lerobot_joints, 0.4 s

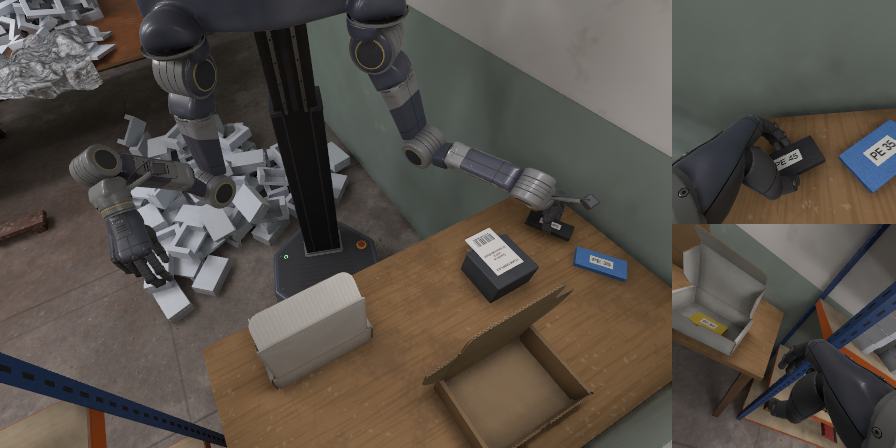R joints 33 19 9 119 39 -106 -33, 419 -314 1033, 15 13 -98, 95 24 17, 46, tips 15 16 124, 23 77 125, 6 78 125, -10 40 66, -21 39 59. L joints 61 30 -29 73 -26 -90 105, 362 621 873, 21 22 -95, 71 -70 0, 43, tips 15 -17 124, 24 -75 125, 6 -74 125, -9 -41 57, -21 -40 52. Torso joints 651. Base. Camera 845 43 1643, -61 2 -79, 14 99 -8
{"right_j1.pos": 33.0, "right_j2.pos": 18.9, "right_j3.pos": 8.7, "right_j4.pos": 118.6, "right_j5.pos": 39.3, "right_j6.pos": -106.1, "right_j7.pos": -32.6, "right_grip.pos": 48, "right_thumb_x.pos": 14.8, "right_thumb_y.pos": 16.3, "right_thumb_z.pos": 124.3, "right_index_x.pos": 23.4, "right_index_y.pos": 77.2, "right_index_z.pos": 125.2, "right_middle_x.pos": 6.3, "right_middle_y.pos": 77.8, "right_middle_z.pos": 125.3, "right_ring_x.pos": -9.7, "right_ring_y.pos": 40.2, "right_ring_z.pos": 65.6, "right_little_x.pos": -21.4, "right_little_y.pos": 39.2, "right_little_z.pos": 59.4, "left_j1.pos": 60.8, "left_j2.pos": 29.6, "left_j3.pos": -29.2, "left_j4.pos": 72.6, "left_j5.pos": -25.9, "left_j6.pos": -90.3, "left_j7.pos": 105.4, "left_grip.pos": 45, "left_thumb_x.pos": 15.4, "left_thumb_y.pos": -16.6, "left_thumb_z.pos": 124.1, "left_index_x.pos": 23.6, "left_index_y.pos": -74.6, "left_index_z.pos": 125.5, "left_middle_x.pos": 6.3, "left_middle_y.pos": -74.2, "left_middle_z.pos": 125.2, "left_ring_x.pos": -9.4, "left_ring_y.pos": -40.6, "left_ring_z.pos": 57.3, "left_little_x.pos": -21.2, "left_little_y.pos": -40.2, "left_little_z.pos": 52.2, "t1.pos": 650.9, "forward.pos": 0.0, "left.pos": 0.0, "turn_left.pos": 0.0}

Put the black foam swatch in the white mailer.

{"right_j1.pos": 33.1, "right_j2.pos": 18.8, "right_j3.pos": 8.7, "right_j4.pos": 118.6, "right_j5.pos": 39.4, "right_j6.pos": -106.0, "right_j7.pos": -32.7, "right_grip.pos": 48, "right_thumb_x.pos": 14.9, "right_thumb_y.pos": 15.8, "right_thumb_z.pos": 123.8, "right_index_x.pos": 23.4, "right_index_y.pos": 77.4, "right_index_z.pos": 125.2, "right_middle_x.pos": 6.2, "right_middle_y.pos": 77.9, "right_middle_z.pos": 124.6, "right_ring_x.pos": -9.7, "right_ring_y.pos": 40.2, "right_ring_z.pos": 65.0, "right_little_x.pos": -20.8, "right_little_y.pos": 39.1, "right_little_z.pos": 58.8, "left_j1.pos": 61.2, "left_j2.pos": 32.4, "left_j3.pos": -30.5, "left_j4.pos": 87.8, "left_j5.pos": -24.0, "left_j6.pos": -103.5, "left_j7.pos": 95.3, "left_grip.pos": 43, "left_thumb_x.pos": 15.3, "left_thumb_y.pos": -17.9, "left_thumb_z.pos": 124.4, "left_index_x.pos": 23.7, "left_index_y.pos": -74.0, "left_index_z.pos": 125.1, "left_middle_x.pos": 6.3, "left_middle_y.pos": -73.2, "left_middle_z.pos": 125.3, "left_ring_x.pos": -10.3, "left_ring_y.pos": -41.5, "left_ring_z.pos": 59.8, "left_little_x.pos": -21.3, "left_little_y.pos": -40.8, "left_little_z.pos": 53.5, "t1.pos": 651.4, "forward.pos": 0.0, "left.pos": -0.1, "turn_left.pos": 0.0}
